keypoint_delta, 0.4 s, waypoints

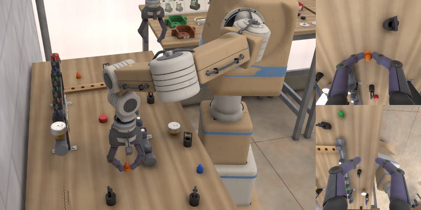R -15 659 1458, 0 100 0, 97 0 24, 35, tips 0 -27 146, 0 25 146. L -85 776 825, 0 100 0, -97 0 -24, 15, tips 0 16 145, 0 -16 146. Base. Camera 840, 0 56 83, 100 -1 0

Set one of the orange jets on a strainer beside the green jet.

R500500501495500498504500500t500500500i500501500 L507464588517500503488500496t500489496i500514494 B500500500
